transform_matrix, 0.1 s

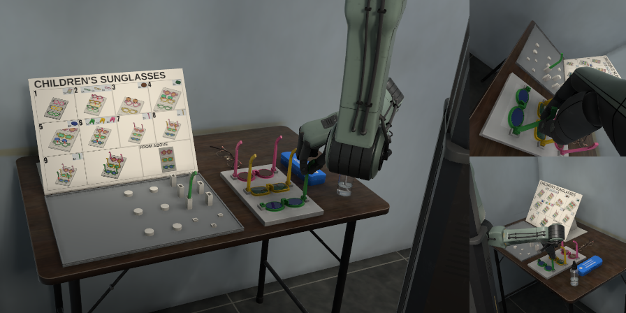R 208 -347 108, 25 -17 -95, 84 52 13, 0, tips 19 47 148, 22 64 150, 8 54 76, -13 51 67. Base. Camera 8 897 722, 27 -86 -43, -94 -33 6
matrix: -0.476 0.844 0.248 0.208 0.836 0.522 -0.172 -0.347 -0.275 0.125 -0.953 0.108; gripper: 0.000; thumb: 0.019 0.047 0.148; index: 0.022 0.064 0.150; middle: 0.008 0.054 0.076; ring: -0.013 0.051 0.067
base: 0.000 0.000 0.000

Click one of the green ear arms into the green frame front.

matrix: -0.476 0.844 0.247 0.208 0.835 0.522 -0.172 -0.347 -0.275 0.124 -0.953 0.103; thumb: 0.029 0.076 0.135; index: 0.028 0.037 0.136; middle: 0.008 0.053 0.076; ring: -0.013 0.051 0.068
